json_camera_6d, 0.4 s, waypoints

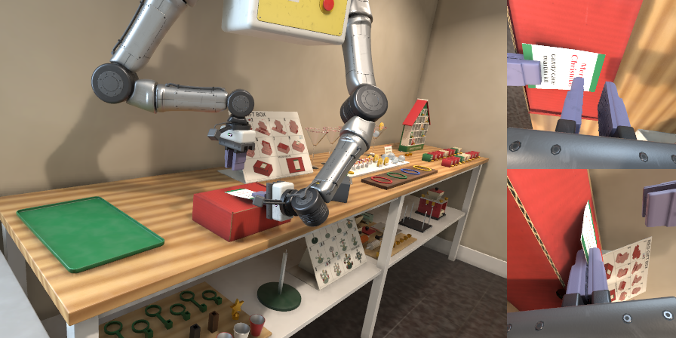R 17 76 987, -70 -10 71, -1 -99 -14, 0. L -53 -13 1008, -10 96 26, -70 -26 67, 20. Base. Camera 1281, 11 -96 -26
{"right": {"position": [0.017, 0.076, 0.987], "rotation": [-0.713, 0.102, -0.694, -0.006, -0.990, -0.140], "gripper": 0.000}, "left": {"position": [-0.053, -0.013, 1.008], "rotation": [-0.711, 0.110, -0.695, -0.696, -0.256, 0.671], "gripper": 0.020}, "base": [0.000, 0.000, 0.000]}

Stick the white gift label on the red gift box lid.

{"right": {"position": [0.017, 0.075, 0.988], "rotation": [-0.709, 0.103, -0.697, -0.008, -0.990, -0.138], "gripper": 0.000}, "left": {"position": [-0.039, 0.034, 1.031], "rotation": [-0.711, 0.109, -0.695, -0.695, -0.255, 0.672], "gripper": 0.020}, "base": [0.000, 0.000, 0.000]}
